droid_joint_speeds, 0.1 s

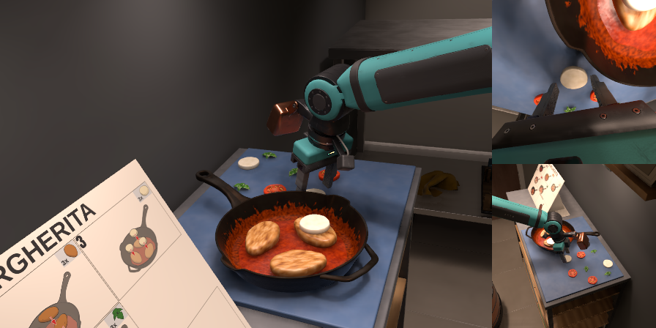R joints 1 11 98 -5 55 15, 812 -33 43, 27 -7 -96, 25 97 0, 59. Camera 294 636 518, 66 -61 -44, -71 -70 -8

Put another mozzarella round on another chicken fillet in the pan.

[0.01, 0.06, 0.01, 0.00, -0.07, 0.00, 0.46]
